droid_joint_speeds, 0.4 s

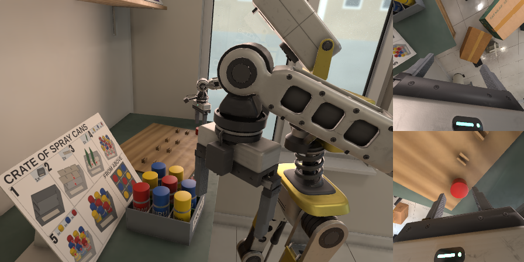R joints 107 107 -117 97 -96 80 -31, 260 -575 71, 0 0 -100, 37 -93 0, 63. L joints 120 74 -96 100 -78 110 -118, 386 394 309, 0 0 -100, -57 82 0, 110. Torso joints 470. Base. Camera 496 709 566, -15 -91 -38, -99 14 6

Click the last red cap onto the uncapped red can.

[0.00, 0.00, -0.01, -0.02, 0.01, -0.02, -0.02, 0.43, 0.00, 0.00, 0.00, 0.00, 0.00, 0.00, 0.00, 0.00, 0.000, 0.000, 0.000, 0.000]
